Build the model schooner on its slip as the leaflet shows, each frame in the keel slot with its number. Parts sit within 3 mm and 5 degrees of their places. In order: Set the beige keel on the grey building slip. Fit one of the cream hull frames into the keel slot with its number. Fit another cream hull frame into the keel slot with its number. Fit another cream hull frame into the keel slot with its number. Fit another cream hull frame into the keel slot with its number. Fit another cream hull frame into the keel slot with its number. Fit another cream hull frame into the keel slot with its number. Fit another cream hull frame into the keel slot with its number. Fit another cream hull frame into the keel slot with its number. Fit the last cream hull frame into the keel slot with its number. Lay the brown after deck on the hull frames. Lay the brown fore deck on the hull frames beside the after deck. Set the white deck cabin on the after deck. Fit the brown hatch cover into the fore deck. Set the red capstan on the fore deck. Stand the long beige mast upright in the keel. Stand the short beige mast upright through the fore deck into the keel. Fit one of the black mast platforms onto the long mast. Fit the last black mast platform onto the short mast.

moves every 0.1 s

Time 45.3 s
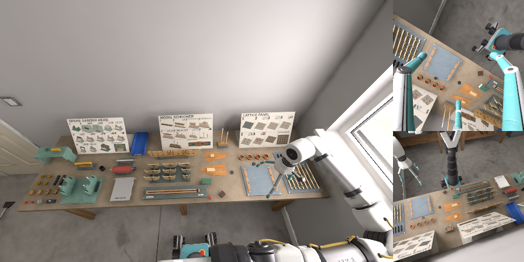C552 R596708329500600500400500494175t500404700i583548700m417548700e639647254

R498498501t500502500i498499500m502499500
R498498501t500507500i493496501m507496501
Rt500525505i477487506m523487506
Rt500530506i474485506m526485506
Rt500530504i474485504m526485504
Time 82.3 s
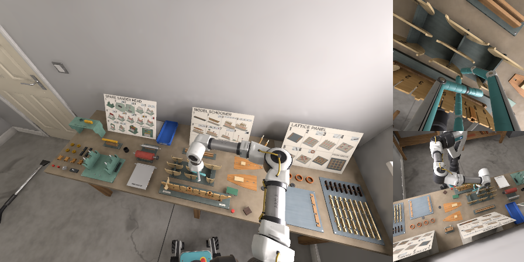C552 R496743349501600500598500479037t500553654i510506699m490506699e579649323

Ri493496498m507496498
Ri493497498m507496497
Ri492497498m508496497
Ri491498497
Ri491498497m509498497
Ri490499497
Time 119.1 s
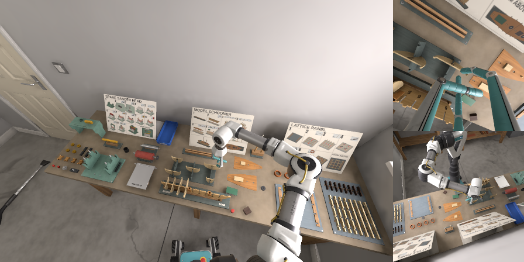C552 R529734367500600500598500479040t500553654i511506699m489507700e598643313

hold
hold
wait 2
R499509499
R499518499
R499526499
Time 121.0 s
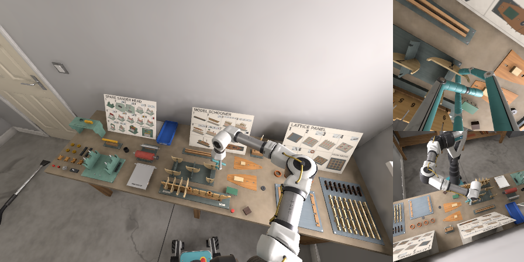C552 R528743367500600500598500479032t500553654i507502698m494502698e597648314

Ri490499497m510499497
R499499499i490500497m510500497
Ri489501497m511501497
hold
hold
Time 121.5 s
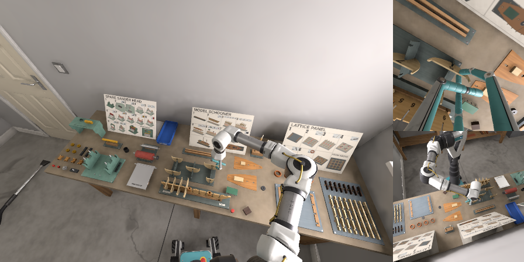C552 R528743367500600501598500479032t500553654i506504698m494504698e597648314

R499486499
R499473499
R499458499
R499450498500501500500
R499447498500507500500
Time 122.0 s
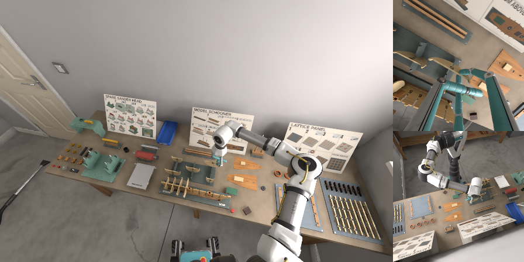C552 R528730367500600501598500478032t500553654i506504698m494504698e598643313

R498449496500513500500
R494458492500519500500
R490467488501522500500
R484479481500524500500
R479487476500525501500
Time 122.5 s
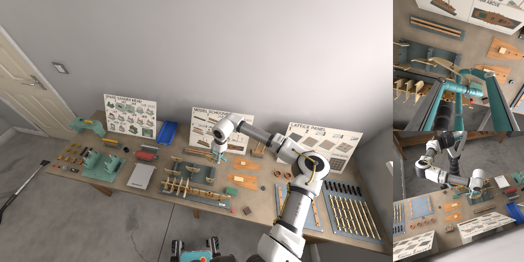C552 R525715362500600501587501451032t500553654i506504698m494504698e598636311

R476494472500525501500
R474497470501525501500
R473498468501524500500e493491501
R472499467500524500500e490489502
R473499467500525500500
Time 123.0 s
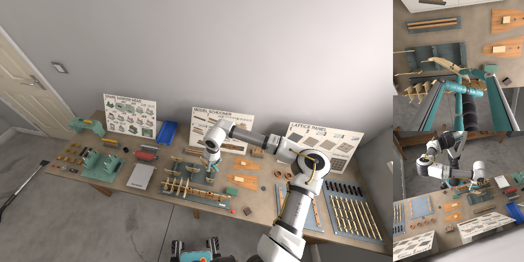C552 R514713349500600503564502424032t500553654i506504698m494504698e595630310

R473498468500525501500
R473499467500525501500
R473499467500525501500
R472499468500525501500
R472499468501525501500
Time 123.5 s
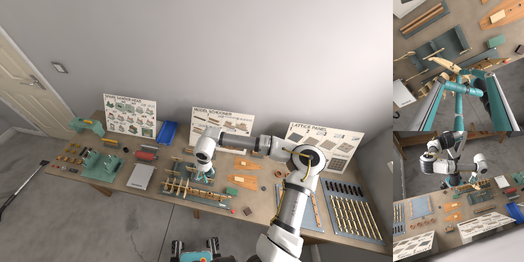C552 R503713336500600504532503405032t500553654i506505698m494504698e589626312

R472499467501524501500
R473499468501524501500e478484503
R473500468500525501500e475486504
R475502470500525500500
R479509475500525501500
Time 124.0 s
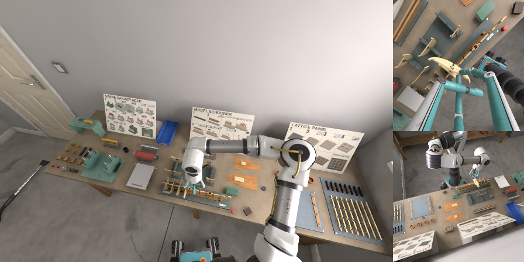C552 R493713323501600505497505400032t500553654i506505698m494504698e579619314

R485516482500523501500
R492514490500516501500
R496508495500509500500
hold
hold
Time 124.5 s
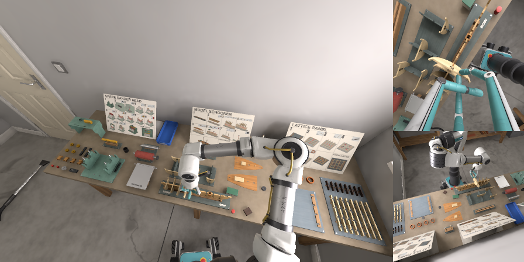C552 R490718320501600505479505402032t500553654i506505698m494504698e574619316

hold
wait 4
R499501499501499499500
R499503499502499498500
R498507499
R498511499
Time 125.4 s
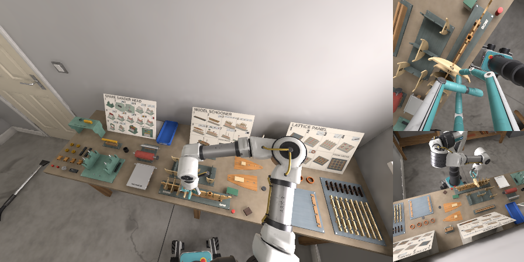C552 R490719320502600506480507402032t500553654i506505698m494504698e573619316

R499517499
R499521499
R499520499
R499515499
R499510499
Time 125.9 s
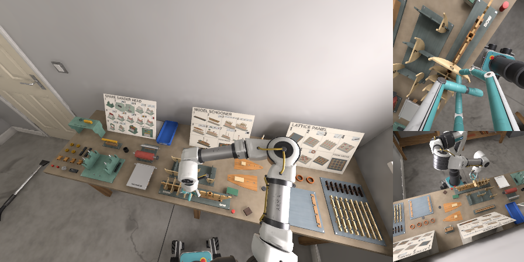C552 R490727320503600506480507402032t500553654i506505698m494504698e571622318

R499508499
hold
hold
R499500499
hold
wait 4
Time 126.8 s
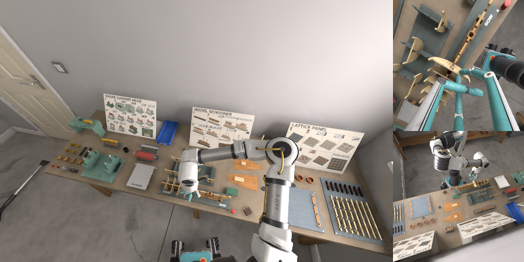C552 R490729320502600506480507402032t500553654i506505698m494504698e570623319

R499507499
R499514499e498506503
R499518499
R499515499
R499509498
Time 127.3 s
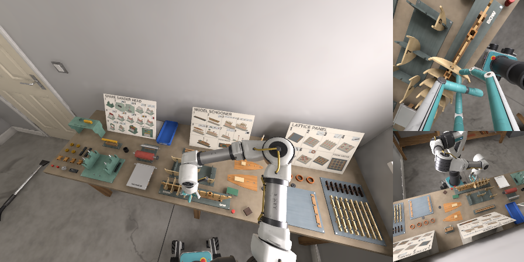C552 R490735320503600506480507402032t500553654i506505698m494504698e569625320

hold
hold
hold
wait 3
Ri504502500m496502500
Ri503502499m497502499
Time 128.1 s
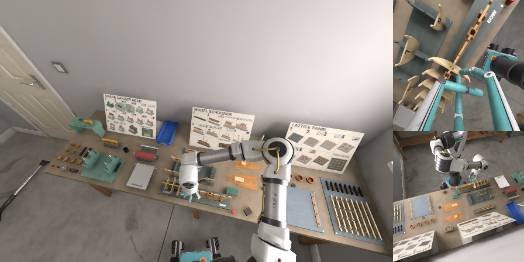C552 R490735320502600506480507402033t500553654i507505698m493505698e569626321

Ri503502499m497502499
Ri503502500m497502500
Ri502501501m498501501
Ri501500502m499500502
hold
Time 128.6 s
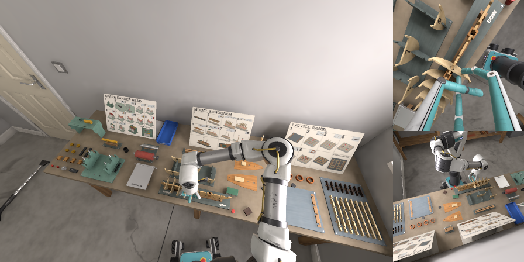C552 R490735320502600506480507402040t500553654i511507699m489507699e569626321

hold
hold
hold
hold
hold
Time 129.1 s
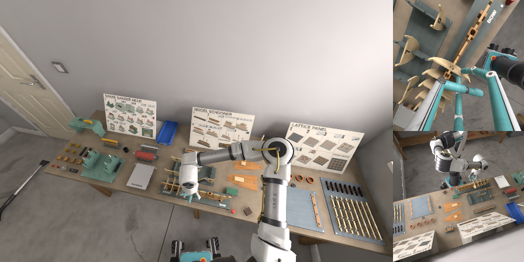C552 R490735320502600506480507402040t500553654i511507699m489507699e569626321

hold
R499477500500499500500
R497458502500497500500
R493453508500490500500
R488465514500483499500
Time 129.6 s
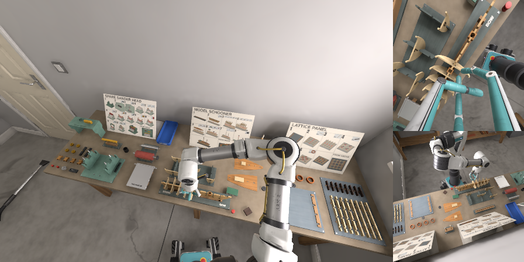C552 R489725321502600507484507402040t500553654i511507699m489507699e571622319

R485482519499479499500
R483493521499477499500
R483498521499476500500
R483500521499476500500e490509506
R483501522499476500500e490509506
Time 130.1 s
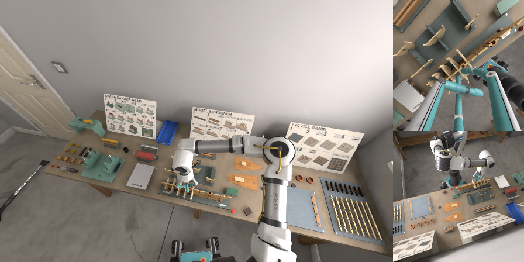C552 R483721330501600505517505402040t500553654i511507699m489507699e567624320

R483501522500476499500e488511507
R483502521500476499500e489512507
R483501521500476499500
R484502521499477500500
R483501521499477500500
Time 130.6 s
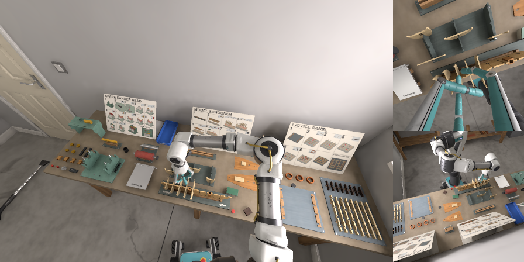C552 R476722339500600504550503413040t500553654i511507699m489507699e561629323

R484501522499476500500
R483501521500476500500
R483501521500476500500
R484502521500476499500
R485504519500476499500
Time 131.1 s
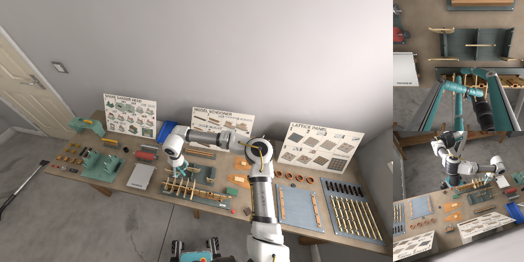C552 R470723348500600502576502435040t500553654i511507699m489507699e555634325

R486507517500476500500
R489511513499477500500
R492514511499477500500
R494518507500476499500
R496520504500477499500
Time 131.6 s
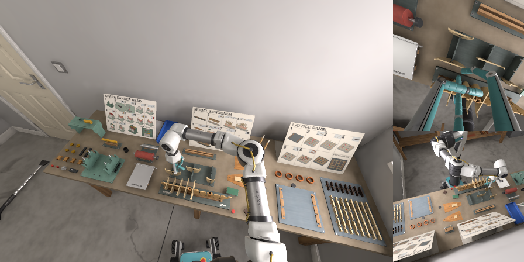C552 R466728354500600501594500465040t500553654i511507699m489507699e549640327

R497515501500484500500
R499508500500492500500
hold
hold
hold
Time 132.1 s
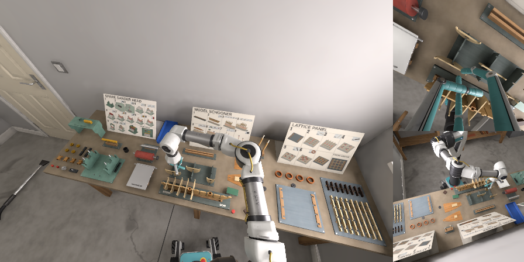C552 R465732355500600501598500479040t500553654i511507699m489507699e549643328

R499499499
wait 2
R499508499
R499518499
R499525499
R499525500
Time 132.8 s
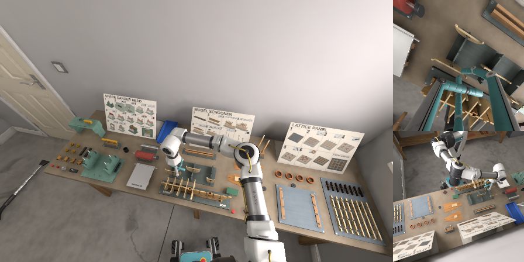C552 R465738355500600500598500479040t500553654i511507699m489507699e548646328

R499517499
hold
hold
hold
hold
Ri493495497m507495497
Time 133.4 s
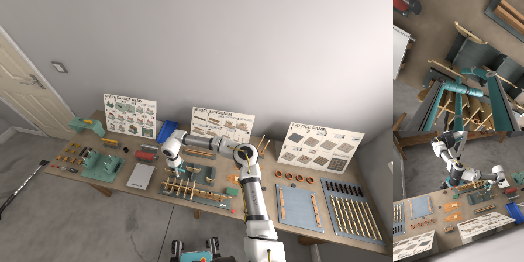C552 R465742355500600501598500479039t500553654i511507699m489506699e548648328

hold
Ri494496498m507496498
Ri494497498m507497498
Ri493498498m507498498
Ri492499498m509498497
Ri491500498
Ri491500497m510499497
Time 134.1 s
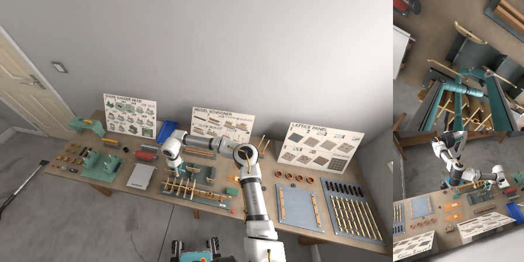C552 R465742355500600501598500479032t500553654i507503698m494503698e548648328

Ri490500497m510500497
hold
hold
R499487499
R499473499e502486498
R499458499e502478497
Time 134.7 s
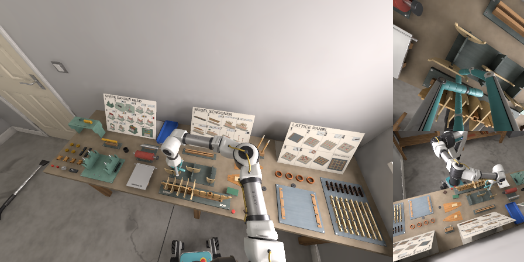C552 R465738355500600501598500479032t500553654i506504698m494503698e548647328

R499450498500501500500e503475496
R500449498500506500500e503473495
R501451497500513500500
R503459494500519500500
R506468490500523500500
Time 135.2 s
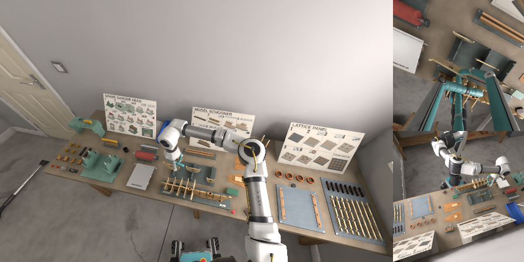C552 R466718354500600501594501467032t500553654i506504698m494503698e550635326

R511479486501524500500
R515486482501525500500
R519492477501525501500
R522496475500525501500
R523498473500524500500
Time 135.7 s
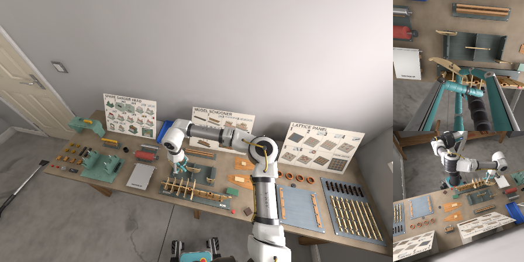C552 R472712347499600503577502436032t500553654i506504698m494503698e559628323

R524499472500524500500
R523499472500524500500
R524499472500525500500
R524499472500525500500
R523499472500525500500
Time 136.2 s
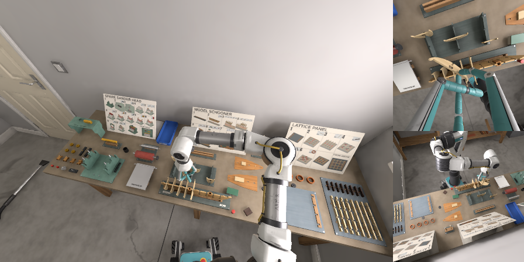C552 R483712336500600503549503413032t500553654i506504698m494503698e569624319

R523499472500524500500e526488488
R524499473500524500500
R524499472500524500500
R523499472500525500500
R522501473500525500500
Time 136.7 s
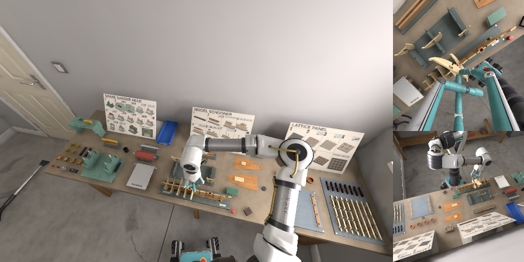C552 R493713325500600504515504401032t500553654i506504698m494503698e579620315

R521503475501525500500
R516509480501524500500
R511515486500523501500
R505514492500516500500
R502508496500509500500
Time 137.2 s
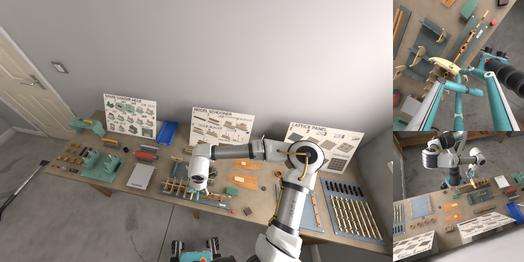C552 R500717318501600505482505402032t500553654i506504698m494503698e584619312

hold
hold
R499499499
hold
hold
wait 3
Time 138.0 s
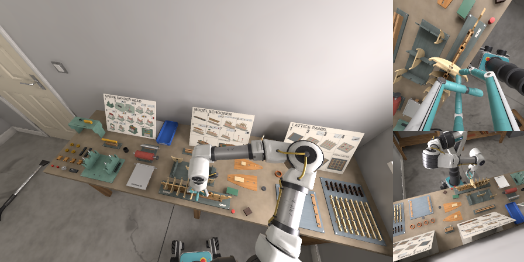C552 R500718317501600505479505402032t500553654i506504698m494503698e583619312

R498501498501499499500
R498503497501499498500
R498507497501499498500
R498511498
R499517499
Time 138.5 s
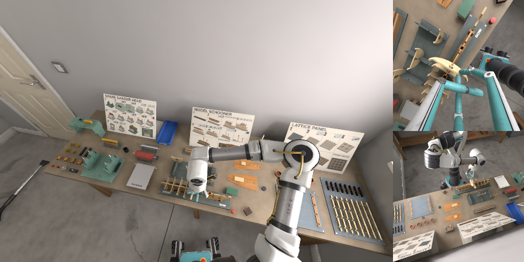C552 R500721317503600506480506402032t500553654i506504698m494503698e581619313

R499521499e496507505
R499519499e496508505
R499515499
R499510499
R499508499
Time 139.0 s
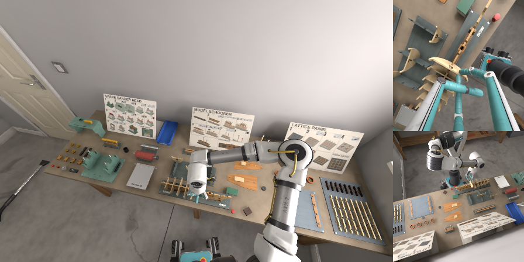C552 R500728317503600506480506402032t500553654i506504698m494503698e579622316

R499505499
hold
hold
hold
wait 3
R499507499
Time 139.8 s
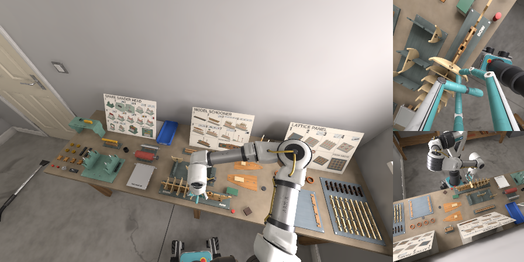C552 R500729317503600506480506402032t500553654i506504698m494503698e579623316

R499515499500499500500
R499518499
R499515499
R499509499
hold
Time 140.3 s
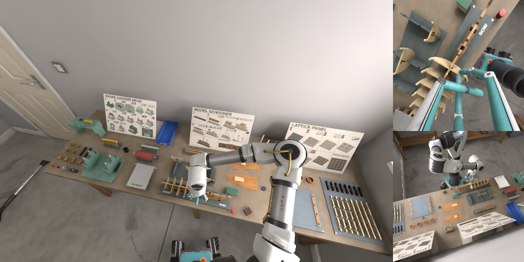C552 R500735317503600506481506402032t500553654i506504698m494503698e578626318

hold
hold
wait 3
Ri504502499m497502499
Ri503502499
Ri503502499m497502499
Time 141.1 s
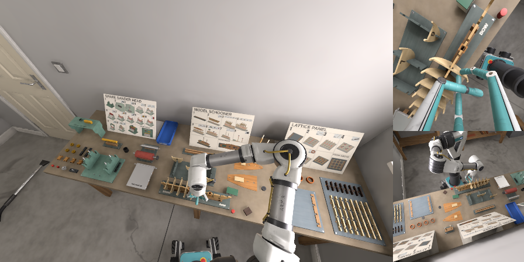C552 R500736317503600506481506402035t500553654i509505697m492505697e578626318

Ri503502501m495503501
Ri502501502m497502502
Ri500500502m499500502
Ri500500501m500500501
hold
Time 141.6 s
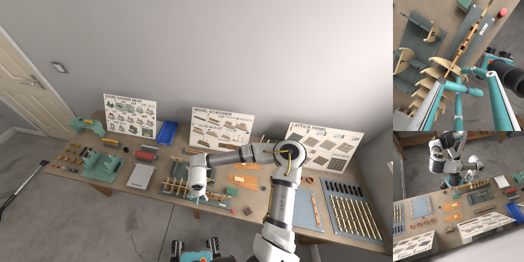C552 R500736317503600506481506402040t500553654i511507699m488507699e578626318

hold
R499477500500499500500
R499457502500497500500
R498453509500491500500e513483487
R498466516499484499500e510491492
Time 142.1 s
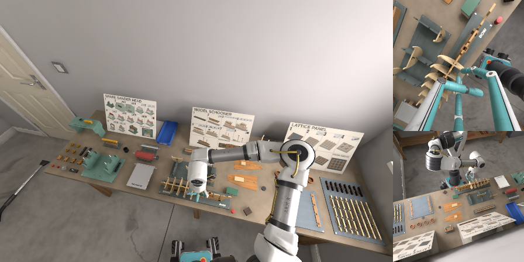C552 R499724320502600506487506401040t500553654i511507699m488507699e581622315

R498482524499479499500
R497493527499477499500
R497498527499477499500
R497500526499476499500
R497501527499476500500
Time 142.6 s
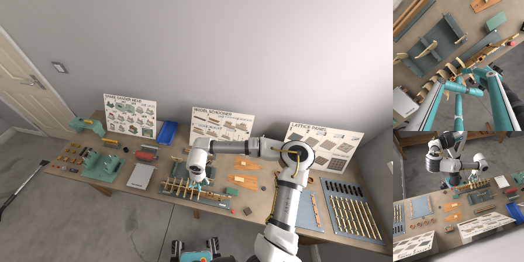C552 R498721331502600504521504402040t500553654i511507699m488507699e582624316

R498501527500476500500
R498501527500477500500
R497501526500477500500
R497502526500476499500
R497501526500476499500
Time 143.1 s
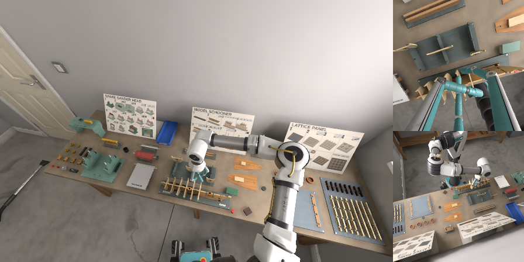C552 R498722342500600504553503415040t500553654i511507699m488507699e581629318

R497501526499476499500e494508505
R497501526499476500500
R497501526499476500500
R498502526500477500500
R498504524500477500500
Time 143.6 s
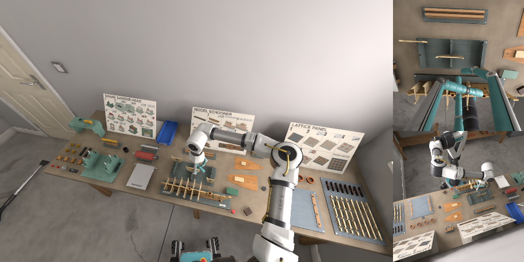C552 R497723353500600502578501438040t500553654i511507699m488507699e578633320

R498507521500476500500
R498510517500476499500
R498514513500476499500
R498518508500476500500
R498520504499478500500
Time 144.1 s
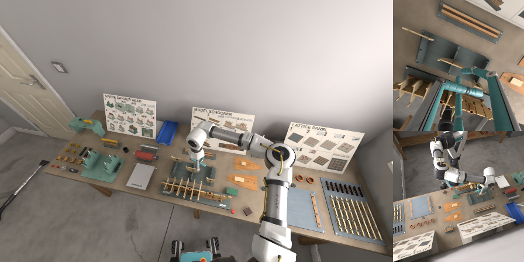C552 R496729359500600501595500469040t500553654i511507699m488507699e576638322

R499515502500484500500
hold
hold
hold
hold
hold
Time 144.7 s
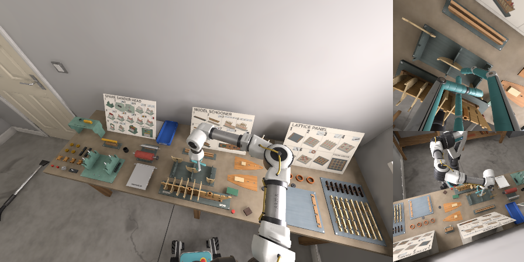C552 R496732360500600501598500479040t500553654i511507699m488507699e576641323

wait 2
R499508499
R499518499
R499526499
R499525500
R499517499500500500500e498509502
